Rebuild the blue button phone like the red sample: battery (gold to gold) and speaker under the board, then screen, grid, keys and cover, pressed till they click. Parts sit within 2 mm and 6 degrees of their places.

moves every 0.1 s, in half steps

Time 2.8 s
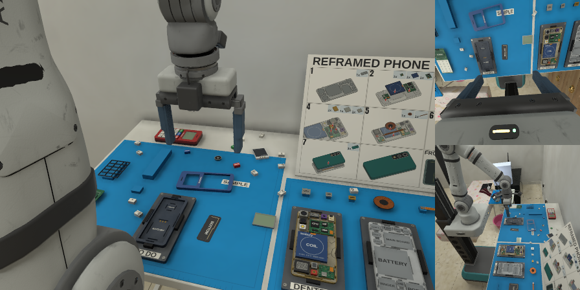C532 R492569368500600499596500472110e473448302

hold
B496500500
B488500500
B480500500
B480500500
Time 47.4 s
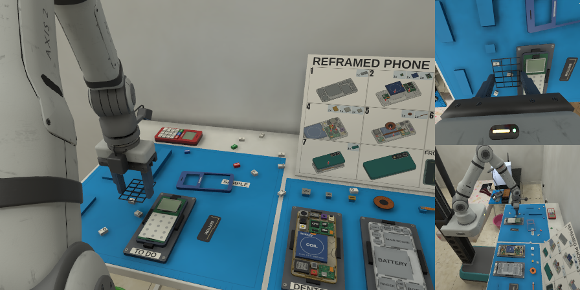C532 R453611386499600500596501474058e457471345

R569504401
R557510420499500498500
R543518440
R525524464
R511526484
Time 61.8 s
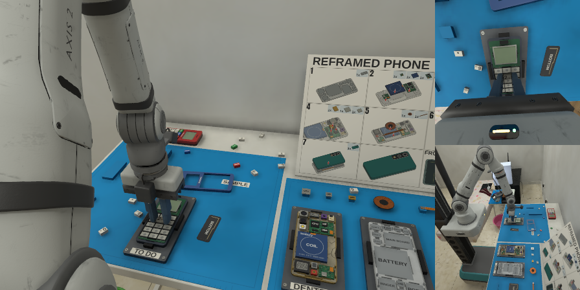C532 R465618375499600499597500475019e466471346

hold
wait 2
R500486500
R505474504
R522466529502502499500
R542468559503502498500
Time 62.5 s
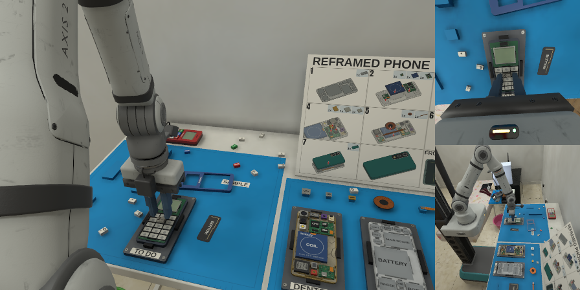C532 R467614377500600500597500474021e467469343

R561480587507506496500
R571492600510508494500
R576498606512510493500
R577500608515510494500
R578500609517510493500
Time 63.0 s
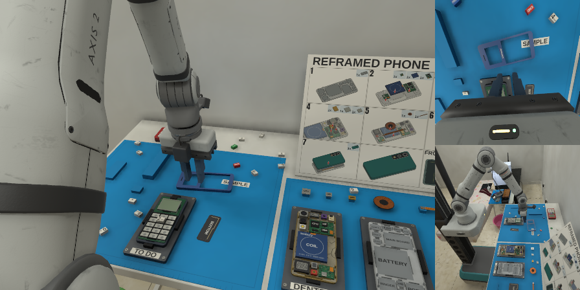C532 R485611402504600508595499468021e476474348

R578498609517510493500
R576498609515512494500
R576498609515512494500
R576498609517510493500
R576498609517510493500
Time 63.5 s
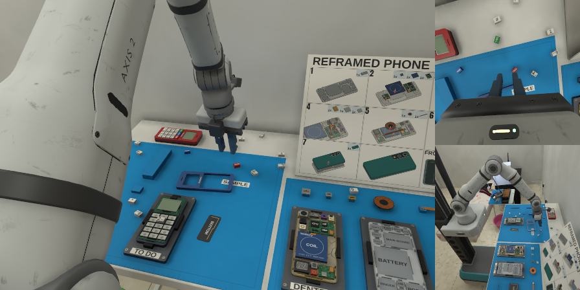C532 R505611430511597520591498459021e484485357

R576498609517510493500
R576498609516510495500
R573500603514510496500
R568502595511508496500
R552510576510504497500
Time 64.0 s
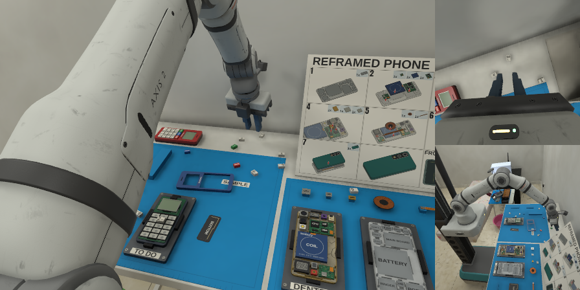C532 R524611457517594530587500451021e492502366

R538518557
R521522532
R507522517502500499500
R500516504
R500512500
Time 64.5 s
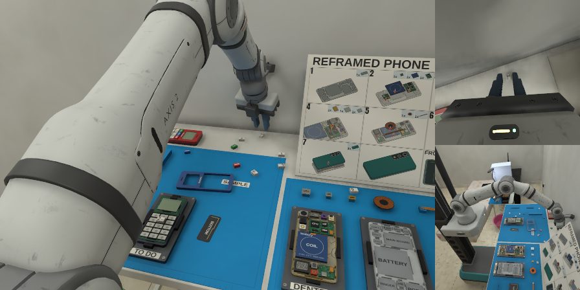C532 R529616465518593532587500450021e495513370

R500506500
R500504500
hold
hold
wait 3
R500506500
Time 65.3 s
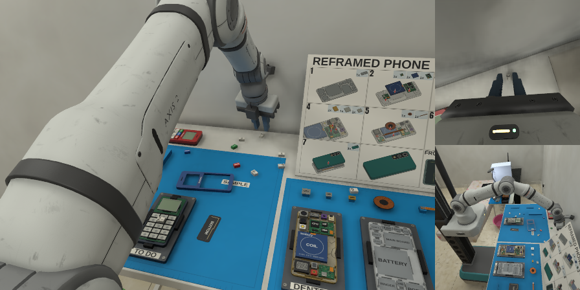C532 R529617465518593532587500450021e495513370

R502516499
R502522499
R502524499
R500518500
R500510500
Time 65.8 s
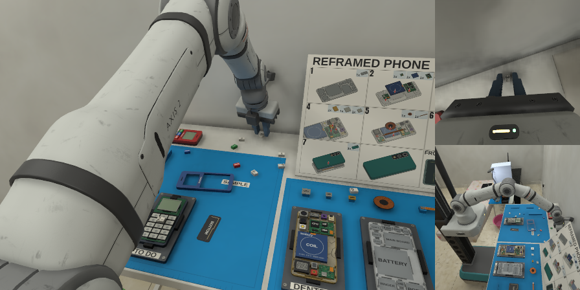C532 R529622465518593532587500450021e495517371

hold
hold
R500500500500500500488
hold
hold
hold
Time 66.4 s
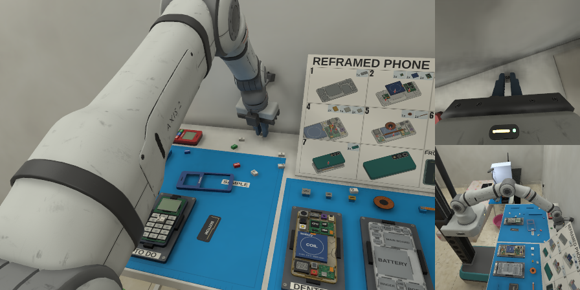C532 R530623465518593532587500450011e495517372

hold
R500500500500500500497
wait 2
R499486498
R498470497
R490446483500494500500
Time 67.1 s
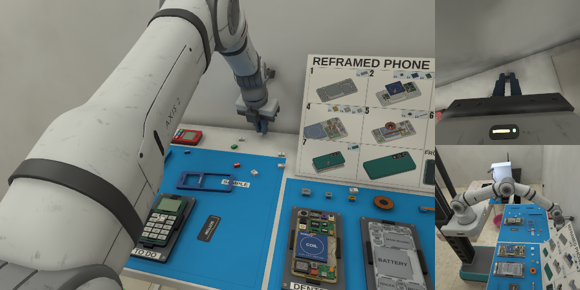C532 R529619464518593533587500451010e495515371

R476438463500484500500
R453452432500462500500
R434478409500444500500
R432494401500438500500
R436498408500438500500
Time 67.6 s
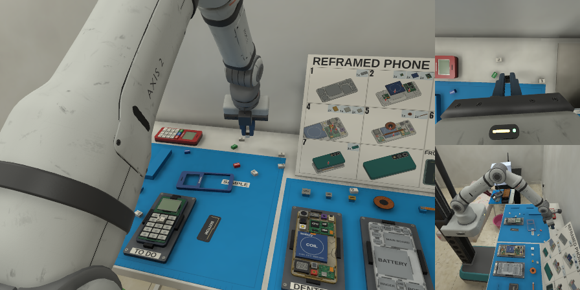C532 R515611445504593538599500488010e492493361

R438500411500438500500
R437500409500438500500
R435500406498436501500
R431502399498432501500
R427502392500428500500
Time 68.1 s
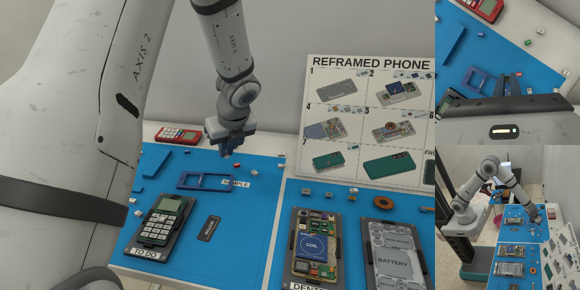C532 R499611420483593534590500544010e491481351

R424502387500424500500
R423500385500424500500
R423502385498424501500
R426502386498426501500
R431502392500436500500
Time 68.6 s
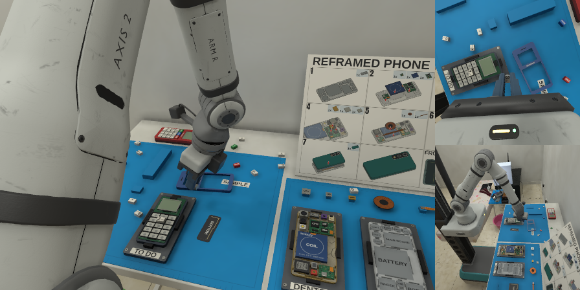C532 R480611391466593517545500589010e488473344

R439502401500448500500
R449504418498466501500
R460508440498482501500
R476514463
R487516478
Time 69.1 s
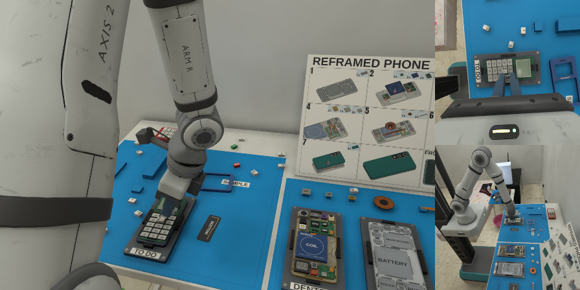C532 R469612375463593510525500597010e483470342

R495516491
R498512497
hold
R500502500
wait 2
R500500500
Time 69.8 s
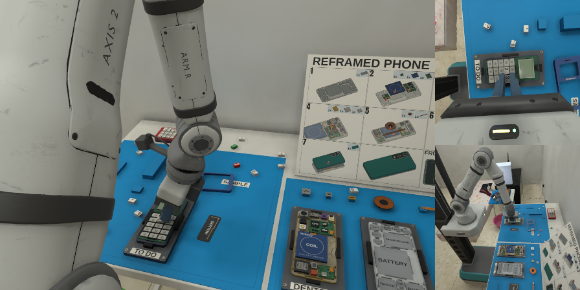C532 R469615374463593509525500597010e483471344

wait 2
R499502498
R497504499499500498500
R497508499
R500510500
R502510499
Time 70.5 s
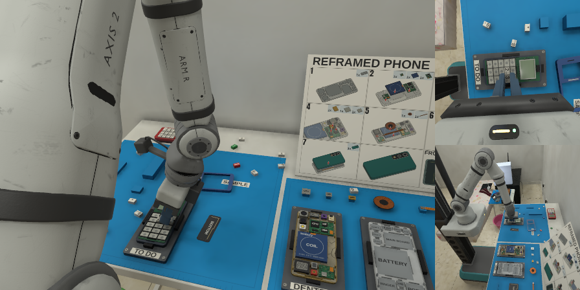C532 R468617374464593509525501597010e483472345

R500506500
R500504500
R500502500500500500506
hold
hold
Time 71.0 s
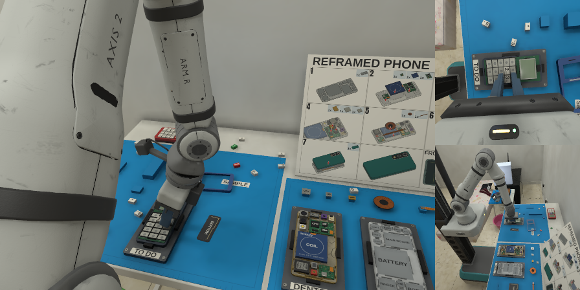C532 R468618374464593509525501597016e484473346

hold
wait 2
R500486500
R505474504500500500506
R528466520500498496500
R555470542500496488500
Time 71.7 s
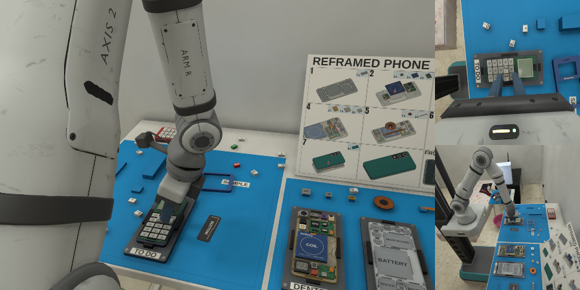C532 R469614375464593509525501597021e483470342

R583482562498494478500
R599494574499490466500
R608500580499488459500
R609502582498488457500
R611500581495488456500
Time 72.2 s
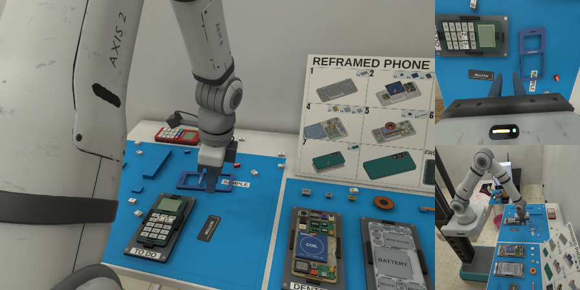C532 R495611394491599505516496599022e486473345

R611500581495486456500
R611500581495486456500
R608500580493488457500
R602500574493490460500
R592502569494490466500
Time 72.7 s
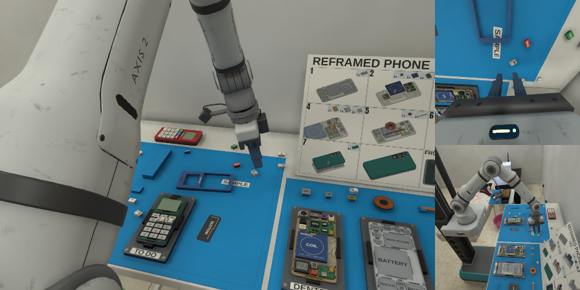C532 R523611414527596501504498600022e489484355

R571512553496492477500
R550522538497496488500
R527528521499498494500
R511526510
R501518502
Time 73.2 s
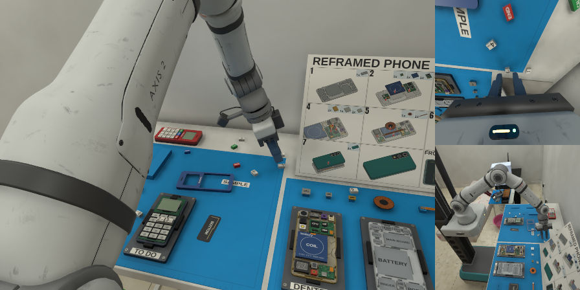C532 R535616423537593500500500600022e493495362

R499512498
R499506498
R500504500
hold
hold
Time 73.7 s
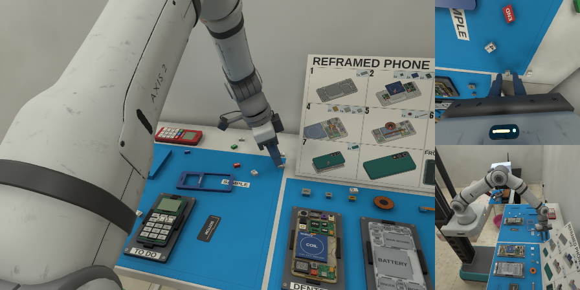C532 R535618423538593500500500600022e493496362

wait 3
R507504500500498500500
R513508499
R518514499500496500500
R516516500500496500500
R509514499
